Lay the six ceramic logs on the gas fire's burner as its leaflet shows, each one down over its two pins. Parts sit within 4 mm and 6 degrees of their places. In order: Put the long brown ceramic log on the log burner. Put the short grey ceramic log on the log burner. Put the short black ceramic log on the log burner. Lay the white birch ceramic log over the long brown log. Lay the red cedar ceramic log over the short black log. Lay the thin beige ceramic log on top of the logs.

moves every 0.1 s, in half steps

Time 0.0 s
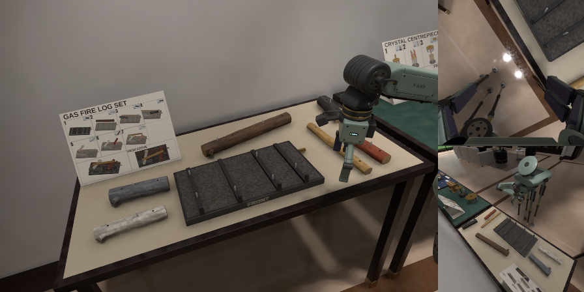C534 R566629397491600499530504595120e652605415

hold
R500494500
R500480500e500482500
R500464500e500464500
R500458500e500456500
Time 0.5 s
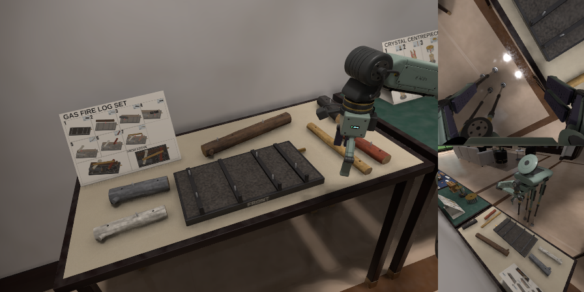C534 R566624397491600499530504595120e651601415

R500460500e500460500
R500468500e502464501
R500482500
hold
hold
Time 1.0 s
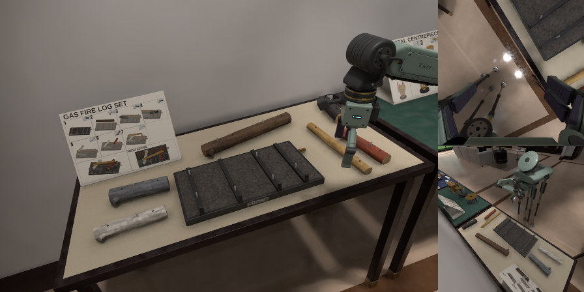C534 R566618397491600499530504595120e652594415

hold
hold
hold
B504503502
B511511507
B521520513
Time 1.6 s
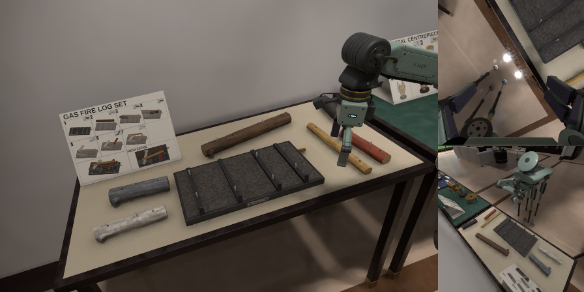C534 R562618399491600499528504596120e649594417

B529528518
B535533521
B538536522
B539537523
B537535523
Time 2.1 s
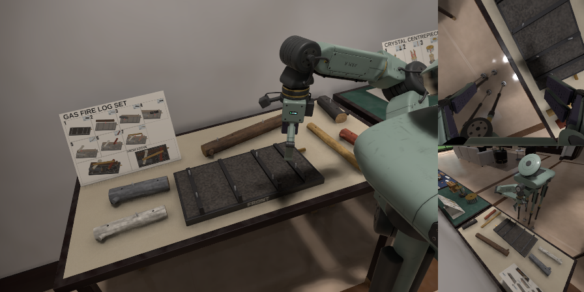C534 R530618409492600498520504598120e617594434

B533532521
B528527517
B520519512
B511510507
hold
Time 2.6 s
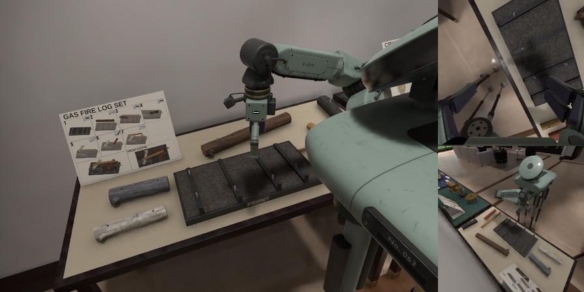C534 R511618414492600498515504599120e594594445

hold
hold
hold
hold
R499504511500508500460
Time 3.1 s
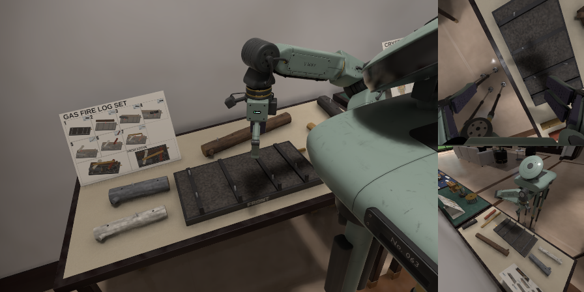C534 R512618414492600498516504599120e594594444

R497506526501518503460
R495512547502532505460
R494518565503544506460
R495522575505552507500
R493522579507556508500e524512497
